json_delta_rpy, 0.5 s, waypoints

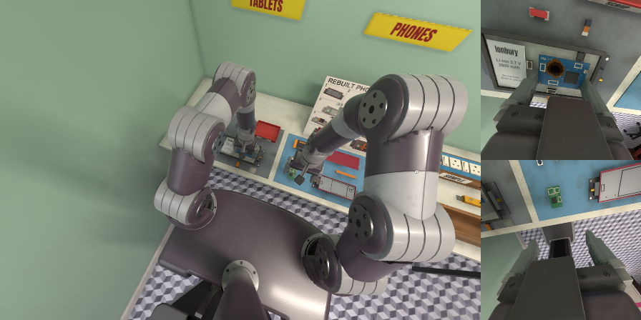R 338 -91 165, 0 0 -100, 0 -100 0, 94. L 417 159 37, 1 0 -100, -1 -100 0, 87. Camera 1 23 842, 41 16 -90, 36 -93 0

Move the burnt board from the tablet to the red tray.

{"right": {"position": {"x": -0.3, "y": -0.2, "z": 0.1}}, "left": {"position": {"x": 35.6, "y": -12.6, "z": 27.9}, "rotation": {"roll": 0.1, "pitch": -0.1, "yaw": 0.0}, "grip": 0.82}}
